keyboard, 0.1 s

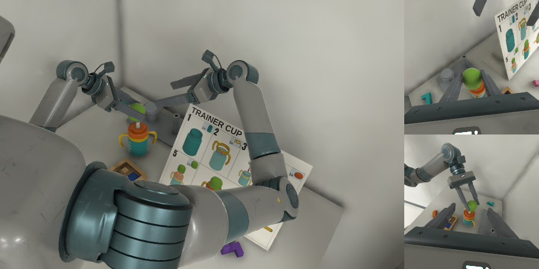R -25 681 867, -76 57 31, 38 1 92, 98. L -121 801 917, 68 68 26, 35 0 -94, 55. Base. Camera 986, 8 69 72, 99 -12 0

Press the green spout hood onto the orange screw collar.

L> d1 f7 x10
